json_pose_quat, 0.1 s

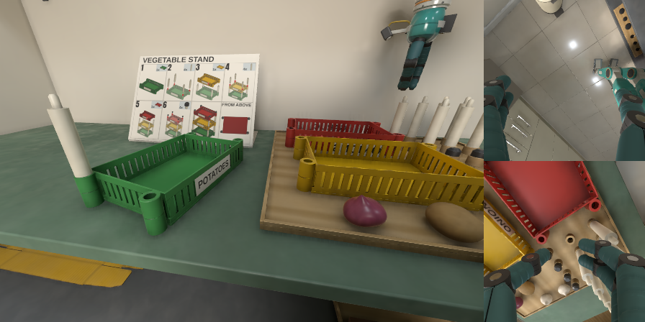R 272 -709 1042, -1 -1 -100, 7 -100 1, 35, tips 0 -27 145, 12 26 146, -12 25 147. L 234 522 1116, 0 0 -100, 0 -100 0, 126, tips 0 75 145, 12 -74 147, -12 -74 147. Base. Head -42 24. Camera 176 -62 1051, 68 -61 -41, -67 -74 0
{"right": {"position": [0.272, -0.709, 1.042], "rotation": [0.004, 0.999, 0.033, -0.006], "gripper": 0.035, "thumb": [0.000, -0.027, 0.145], "index": [0.012, 0.026, 0.146], "middle": [-0.012, 0.025, 0.147]}, "left": {"position": [0.234, 0.522, 1.116], "rotation": [0.000, 1.000, -0.001, 0.000], "gripper": 0.126, "thumb": [0.000, 0.075, 0.145], "index": [0.012, -0.074, 0.147], "middle": [-0.012, -0.074, 0.147]}, "base": [0.000, 0.000, 0.000], "head": [-0.733, 0.419]}

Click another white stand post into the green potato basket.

{"right": {"position": [0.271, -0.756, 1.044], "rotation": [0.008, 0.999, 0.034, -0.008], "middle": [-0.012, 0.026, 0.146]}}
